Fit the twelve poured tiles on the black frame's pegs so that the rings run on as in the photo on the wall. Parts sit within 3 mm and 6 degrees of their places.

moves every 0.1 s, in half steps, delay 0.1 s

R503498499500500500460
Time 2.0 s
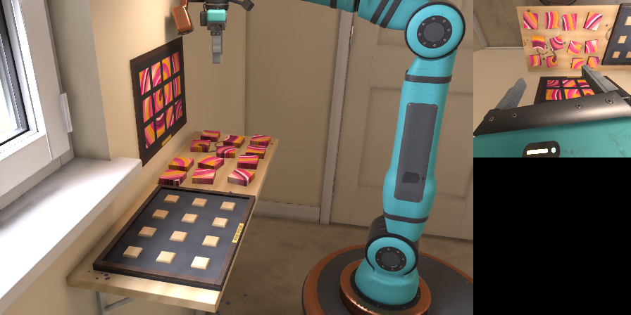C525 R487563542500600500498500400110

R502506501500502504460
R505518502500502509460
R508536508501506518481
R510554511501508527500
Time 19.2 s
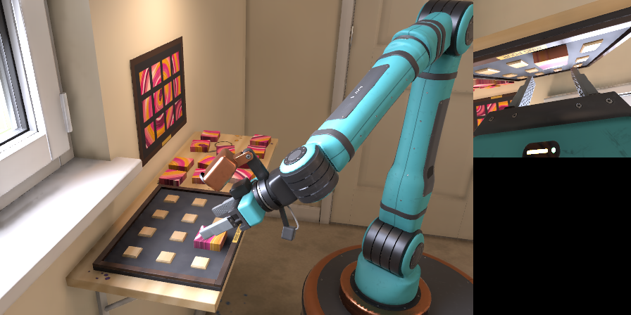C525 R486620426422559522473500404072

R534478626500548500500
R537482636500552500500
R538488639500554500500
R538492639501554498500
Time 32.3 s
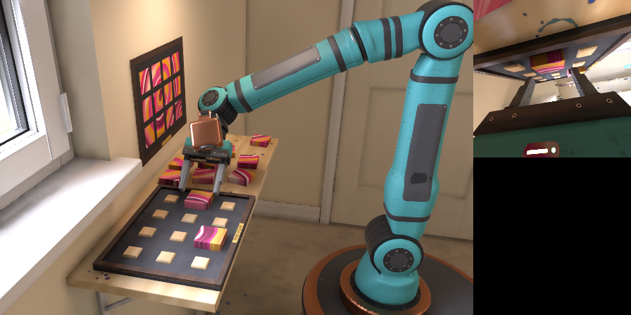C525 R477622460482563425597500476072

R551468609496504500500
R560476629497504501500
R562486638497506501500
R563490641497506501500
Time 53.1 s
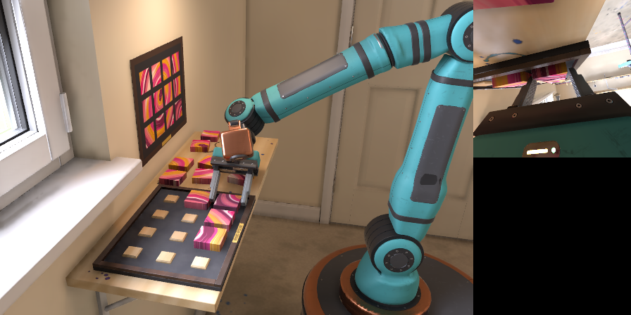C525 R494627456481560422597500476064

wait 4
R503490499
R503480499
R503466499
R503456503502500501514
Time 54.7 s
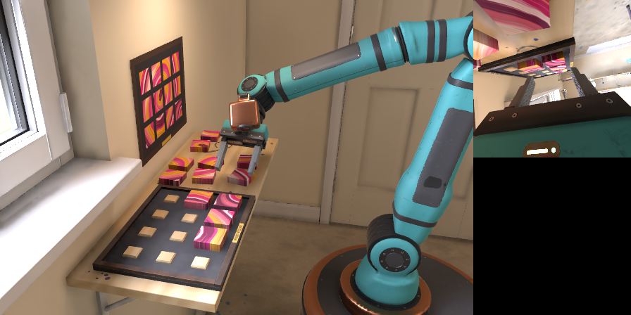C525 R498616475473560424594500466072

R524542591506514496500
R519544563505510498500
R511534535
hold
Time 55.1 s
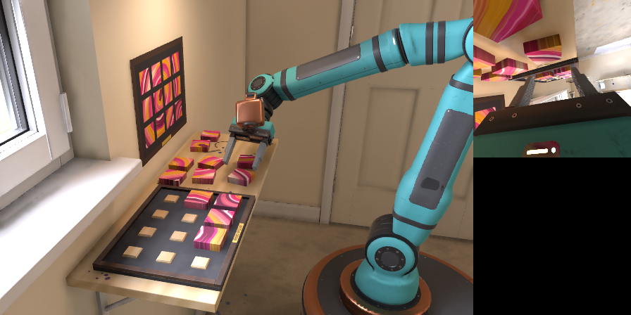C525 R502622491467562429591500458072

hold
hold
hold
hold
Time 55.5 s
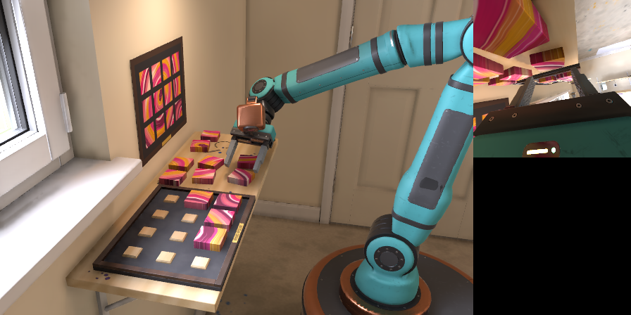C525 R502624493467563430590500457072

R503508499
R503516499501502498500
R501524498
R501526498
R501522498500500500500
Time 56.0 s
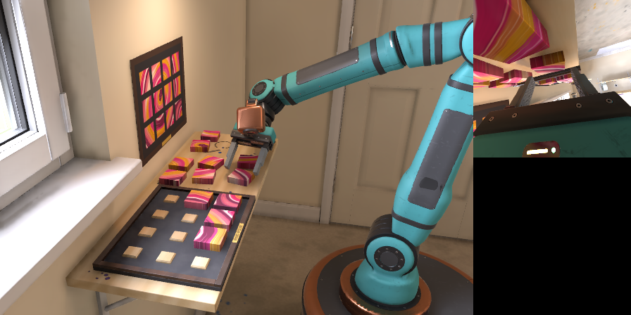C525 R503626493467563430590500457072

R502516501
hold
hold
hold
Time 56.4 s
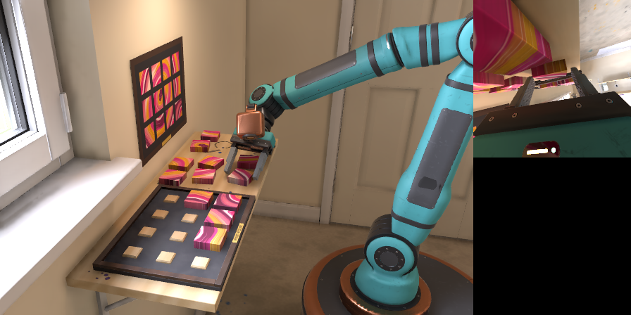C525 R502629493467563430590500457072

R503500499500500500460
R503498499500500500460
R503498499500500500460
R501498498500500500490
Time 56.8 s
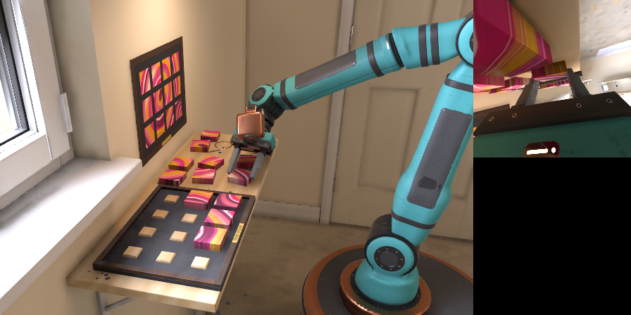C525 R502630493467563430590500457054

R500498500500500500490
R500498500500500500490
R502498501
hold
hold
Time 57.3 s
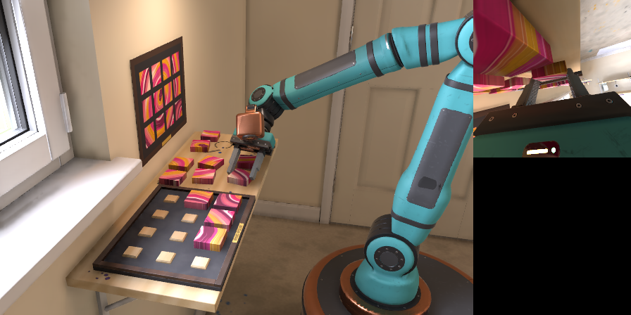C525 R502630493467563430590500457054

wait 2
R503490499
R503480499
R503466499
R501456498
R500452500499510502500
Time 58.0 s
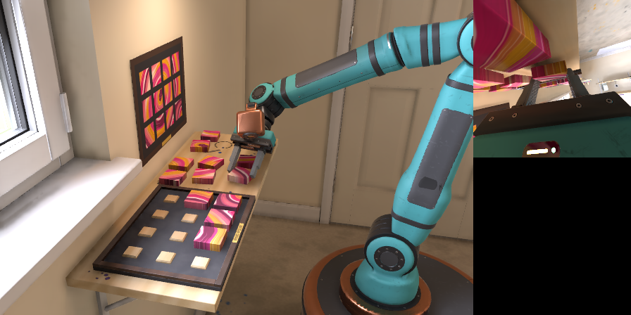C525 R503628493467563430590500457054

R500454500499520502500
R500460500499534502500
R500468500499542502500
R499476502499550502500
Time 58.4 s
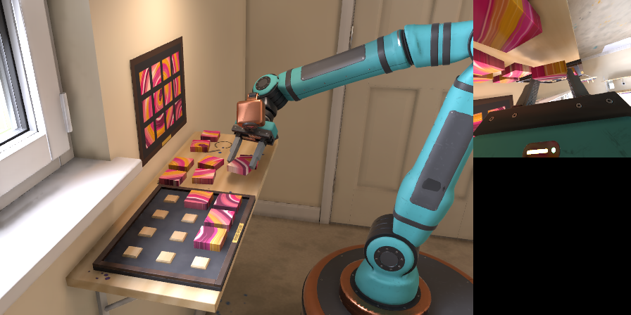C525 R502621493461563433586500450054

R499480502498552504500
R501484503498554504500
R501488503499554502500
R500492504499556502500
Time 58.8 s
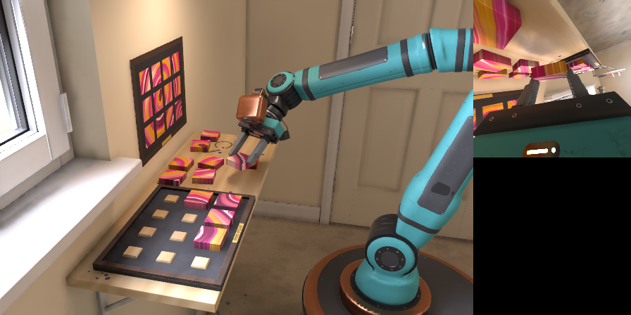C525 R502618493444562445570500429054

R500494504499556502500
R501494503501556503500
R501496503502556501500
R501500503502554501500
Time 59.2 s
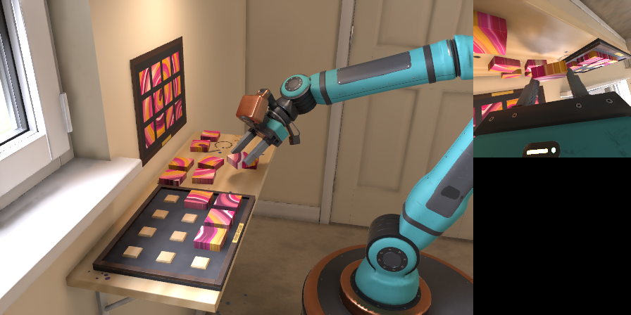C525 R502617493430562463546499411054

R500500504502554501500
R500502504502550501500
R501502503500546500500
R499502502499540502500
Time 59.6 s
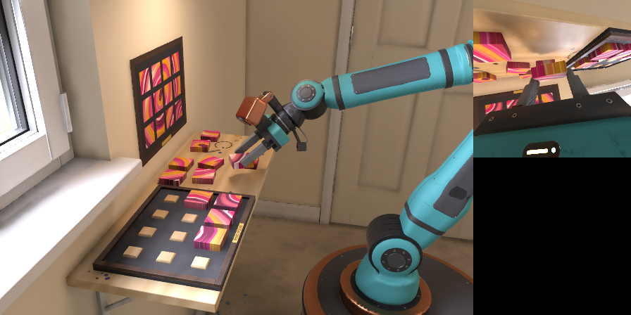C525 R502618494424563485519500402054

R500504500499536502500
R500504500499534502500
R500508500500534500500
R499510502500536500500
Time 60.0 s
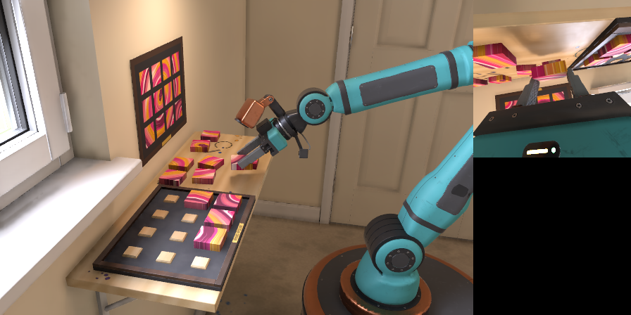C525 R502619494422563501498500400054

R499516502500534500500
R499522502500528500500
R499520502500520500500
hold
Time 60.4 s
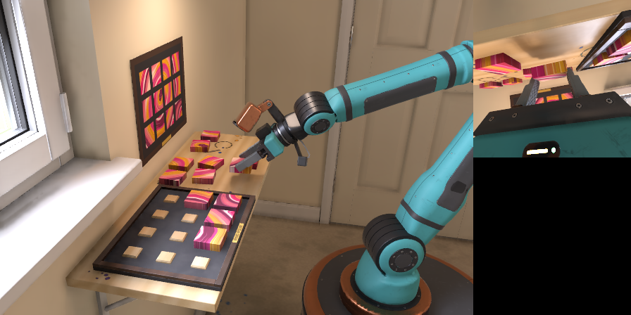C525 R502621494424563515481500402054

hold
hold
hold
hold
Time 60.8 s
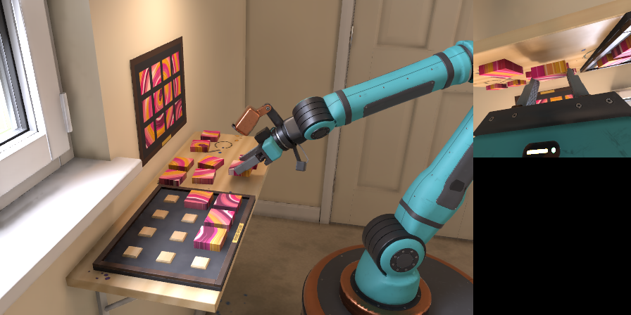C525 R501623495425563518476500403054

R503510499
R503522499
R503530499
R501532498
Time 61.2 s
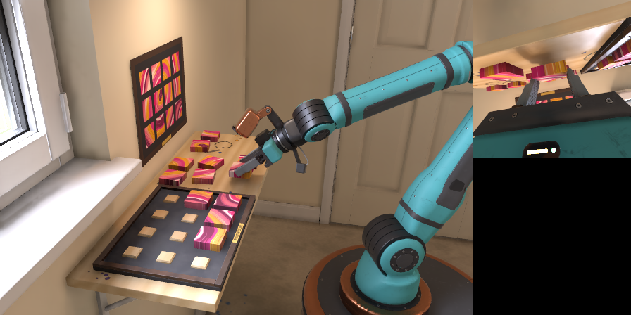C525 R502625495425563518476500403054

R501526498
R501518498
R502510501
R502504501
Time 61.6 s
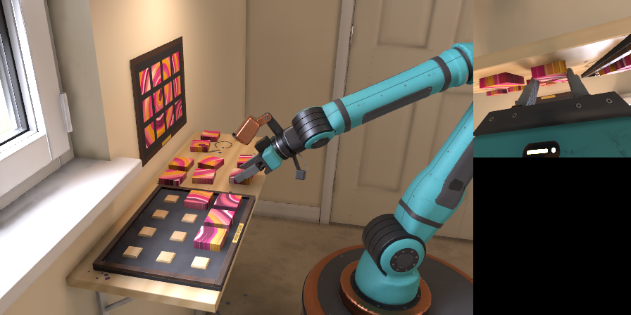C525 R502629494425563518476500403054

hold
hold
R500500500500500500510
hold
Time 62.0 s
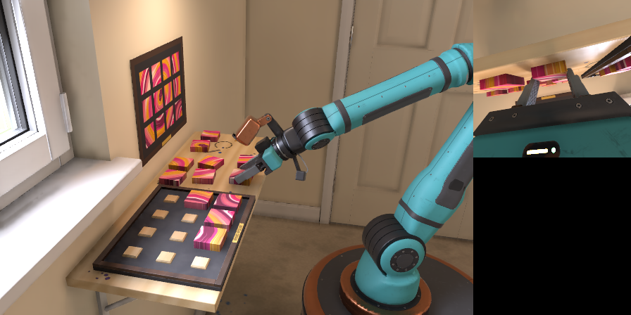C525 R502630494424563518476500403055

hold
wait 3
R503490499
R503480499
R503466499
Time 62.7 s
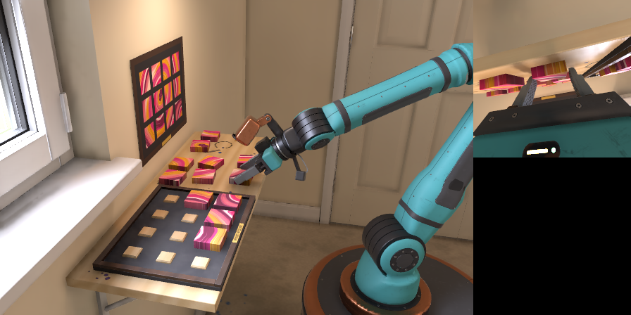C525 R502629494424563518476500403064

R500458500500500500508
R500454500502492501500
R501456498500484500500
R501462498500474500500
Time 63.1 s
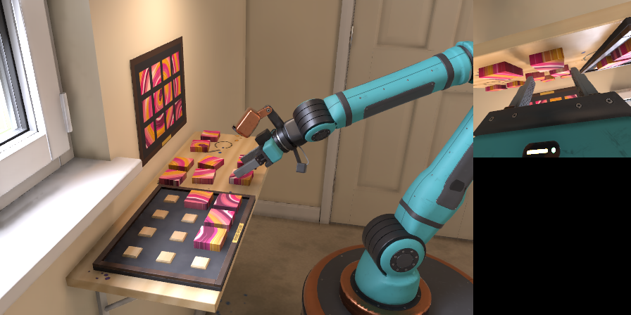C525 R502623494424563517478500402072

R501470498499470502500
R501476498501466503500
R500480500501466503500
R500484500501466503500
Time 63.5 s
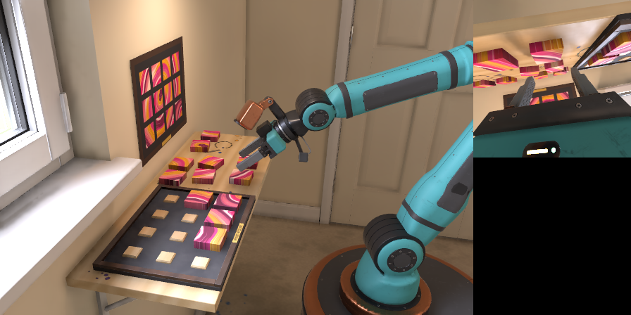C525 R502619494422563505494500400072

R498486499501464503500
R499488497499460502500
R499488497499456502500
R500488496498452504500
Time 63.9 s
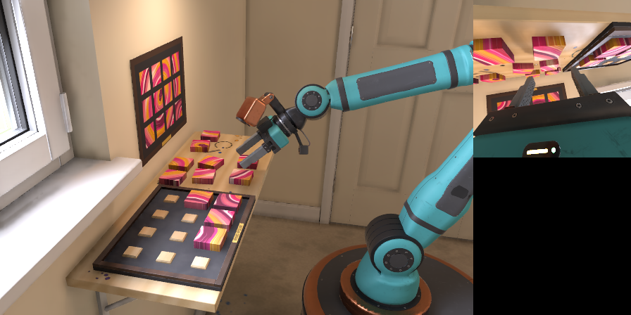C525 R502618494423563490513500401072

R500490496498450504500
R500492496498448504500
R499492497499448502500
R499494497499448502500
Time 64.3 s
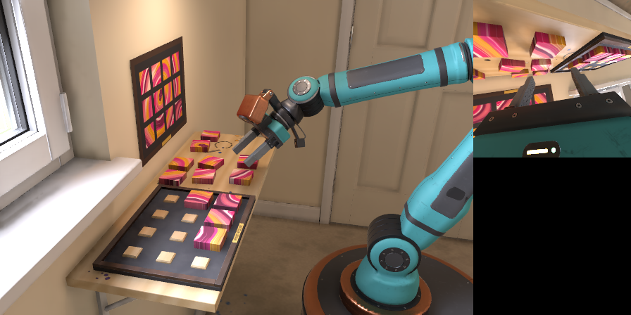C525 R502617493427562470538500408072

R501496498499448502500
R503500499499448502500
R503502499500448500500
R503504499501448498500
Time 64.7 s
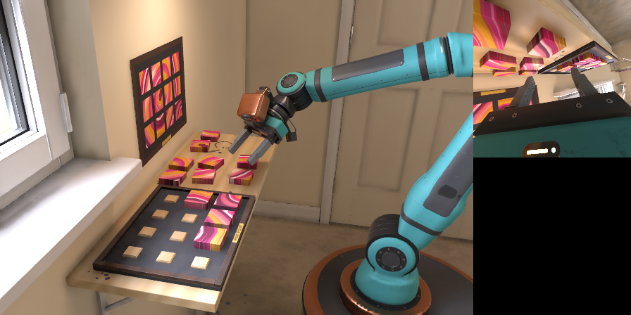C525 R502616493438561451562501422072

R503508499501446498500
R503508499501446498500
R504512500501448498500
R504514500501448498500
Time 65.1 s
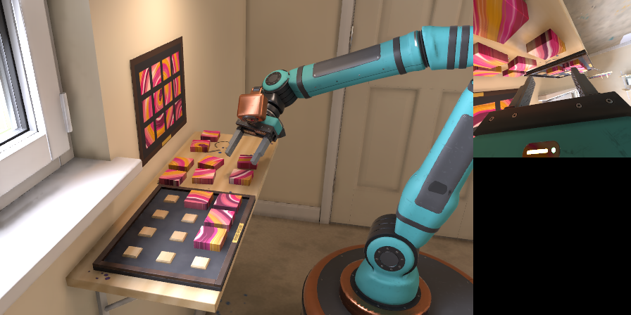C525 R502617493454562436581501442072

R505520498501450498500
R505524498502452496500
R505528498502460496500
R504530500501468498500
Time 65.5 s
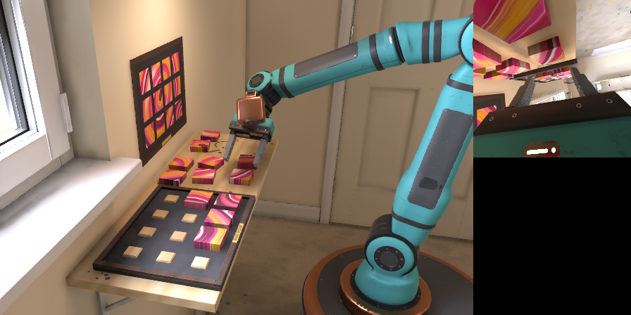C525 R502620493472562427594501465072

R503522499501480498500
R503514499
hold
R503500499500498500500
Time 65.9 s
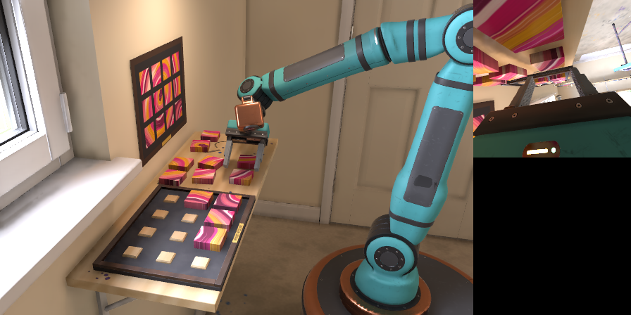C525 R503624493481563425597500476072

hold
hold
R500508500
R501516498
R501524498
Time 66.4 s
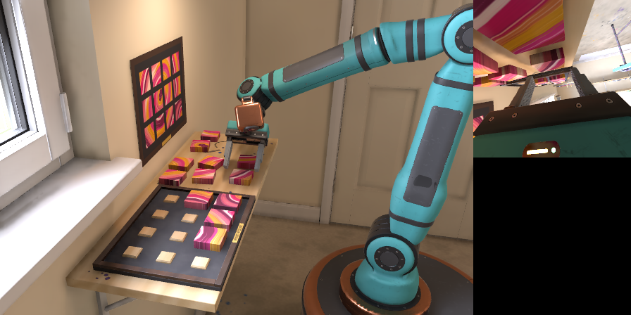C525 R503625493482563424597500476072

R503526499
R503522499
R502516501
hold
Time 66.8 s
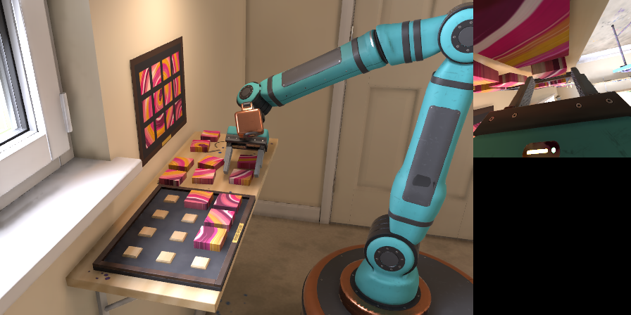C525 R503629493482563424597500476072

hold
R503500499
R503498499502500501460
R503498499502500501460
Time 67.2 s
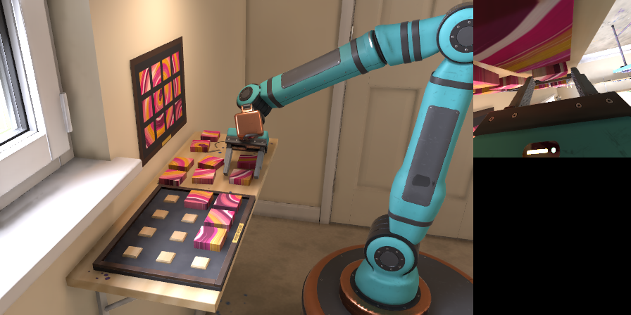C525 R503630493482563424597500476069

R503498499500500500460
R501498498500500500490
R500498500500500500490
R500498500500500500490
hold
R503498499
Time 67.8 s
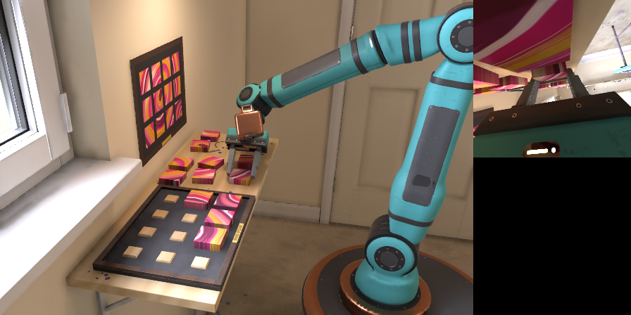C525 R503630493482563425597500476054

hold
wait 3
R502490501
R502480501
R503466499
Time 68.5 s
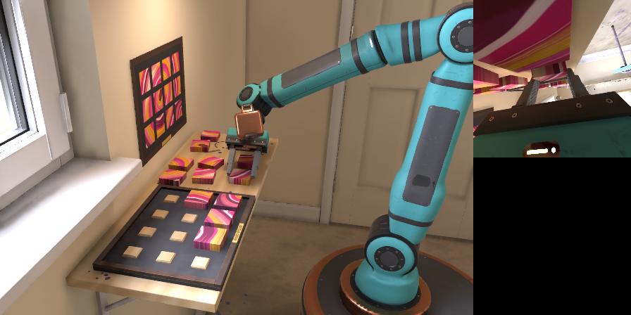C525 R503629493482563425597500476054

R500456496500502500500
R491452485499508502500
R479454469499518502500
R464460447497530501500
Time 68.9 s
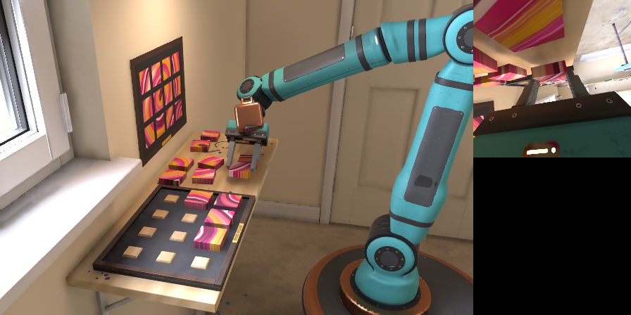C525 R502623492480563425597500474054

R452466429497540501500
R444472419497546503500
R439478415498550504500
R437482414498552504500
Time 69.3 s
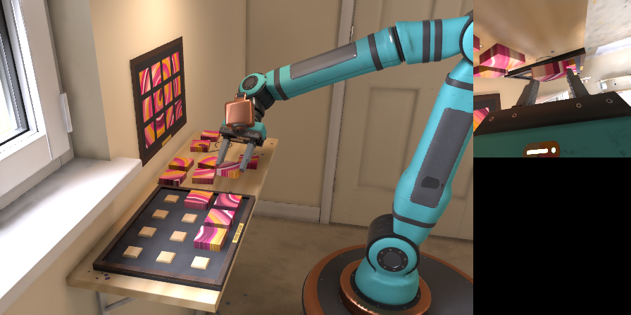C525 R494618481466563430590499456054

R437484414498552504500
R439486415498552504500
R440488413498552504500
R440490413499552502500
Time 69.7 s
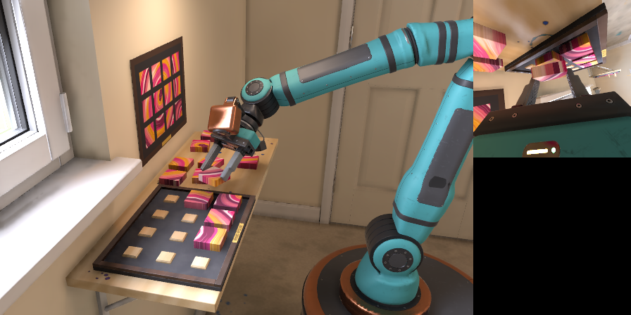C525 R484617468448562442574500433054

R440492413499552502500
R444494419499548502500
R448494425498544504500
R453494432498538504500
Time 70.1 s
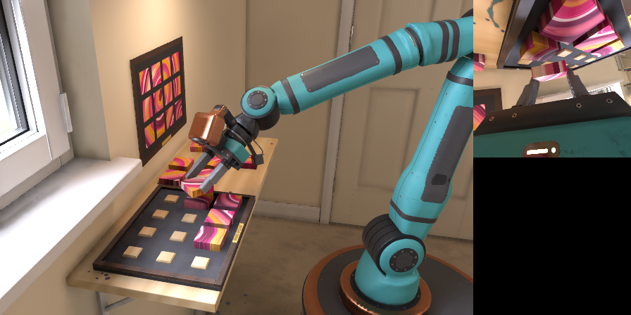C525 R475616455434563458554500416054

R459494439498534504500
R463492445498530504500
R468494449499526502500
R471494452499524502500
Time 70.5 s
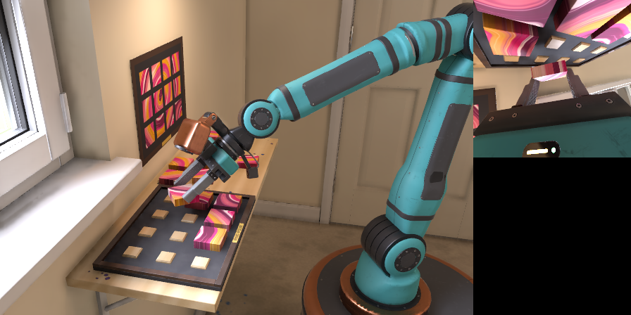C525 R468616446427562471537500407054

R470496454499526502500
R470496454499526502500
R466500453499528502500
R460498446500532500500
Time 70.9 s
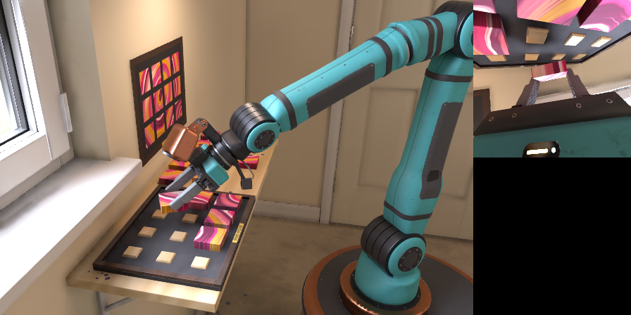C525 R463616439424562481524500403054

R455500439500536500500
R448500429500542500500
R444504423499546502500
R443506421499548502500
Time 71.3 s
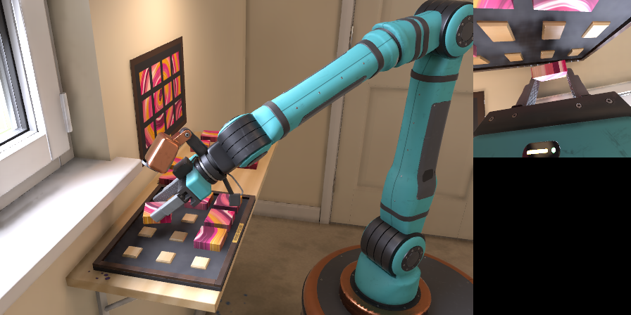C525 R456617429422563496505500400054

R447512422499546502500
R456516435500538500500
R469520451500528500500
R482516472500518500500
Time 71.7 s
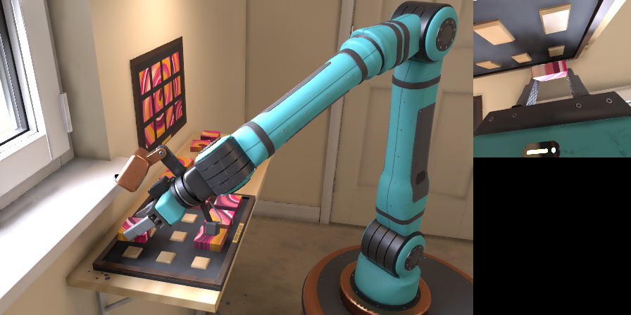C525 R448619417424563514482500402054

hold
R497502497
hold
hold
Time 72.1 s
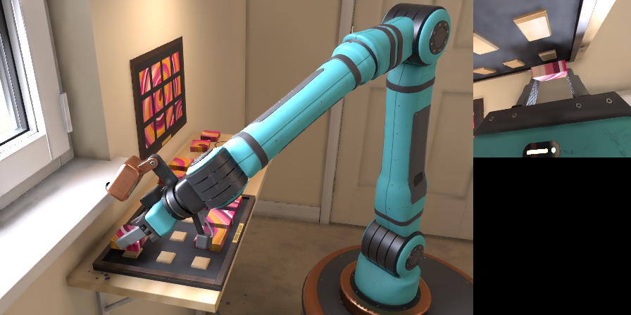C525 R446621415424563519476500403054

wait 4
R503496503
hold
hold
hold
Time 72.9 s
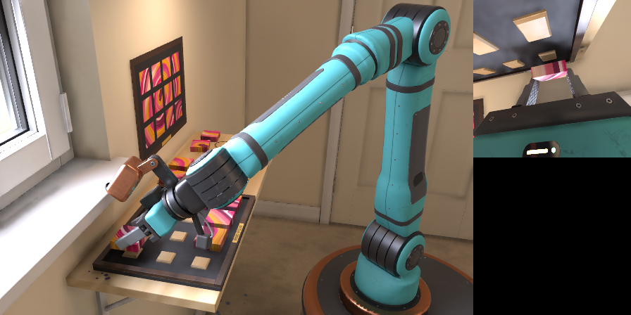C525 R446621415424563519476500403054

R502508501
R504518502
R504524502
R504524502
R502518501
